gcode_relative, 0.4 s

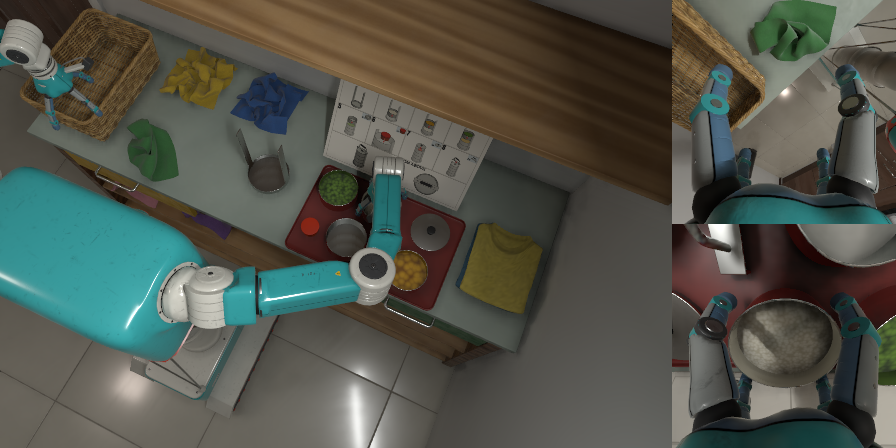R 486 -480 44, 1 -1 -100, 71 70 0, 122, tips 0 -68 123, 68 0 124, 0 68 124, -68 0 124. L 339 298 275, -1 0 -100, 0 -100 0, 126, tips 0 73 123, 73 0 123, 0 -73 123, -73 0 123. Base. Camera -44 -583 1330, 31 14 -94, 40 -92 0

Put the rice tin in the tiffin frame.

T1 G91 G1 X0.0 Y0.0 Z0.0 A0.0 B0.0 C0.0 S113.1
T1 M100 (thumb) 0.0 4.3 0.2
T1 M100 (index) -5.5 0.0 0.3
T1 M100 (middle) 0.0 -5.5 0.3
T1 M100 (ring) 5.5 0.0 0.3
